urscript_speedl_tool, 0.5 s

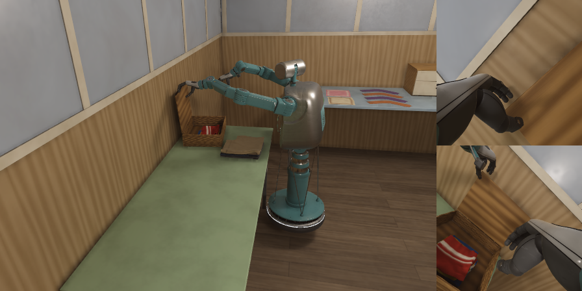R 11 677 2451, -21 98 3, -97 -21 12, 35, tips 15 22 124, 21 72 125, 4 72 125. L -269 638 2227, -64 76 8, 76 65 -9, 47, tips 15 -16 124, 21 -78 126, 4 -78 125. Base. Camera 1040, -1 43 90, 100 3 0

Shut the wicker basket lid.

speedl(in_tool([0.000, 0.000, 0.000, 0.00, 0.00, 0.00]), a=5) # right
rq_move(163) # right
set_thumb([0.000, 0.000, 0.000]) # right
set_index([0.000, 0.000, 0.000]) # right
set_middle([0.000, 0.000, 0.000]) # right
speedl(in_tool([-0.001, -0.017, 0.018, -0.01, 0.00, 0.01]), a=5) # left
rq_move(129) # left
set_thumb([0.000, 0.000, 0.000]) # left
set_index([0.000, 0.000, 0.000]) # left
set_middle([0.000, 0.000, 0.000]) # left
set_base([0.000, 0.000, 0.000])
